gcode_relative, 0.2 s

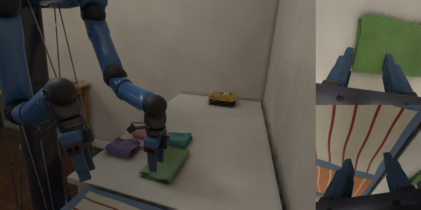R 470 -292 942, 29 2 -96, -53 84 -14, 50. L 561 -47 862, -1 12 -99, -4 99 12, 49. Base. Camera 866 -692 1287, -41 87 -28, 90 43 2

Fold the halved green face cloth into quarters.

T2 G91 G1 X0.4 Y-1.5 Z-25.4
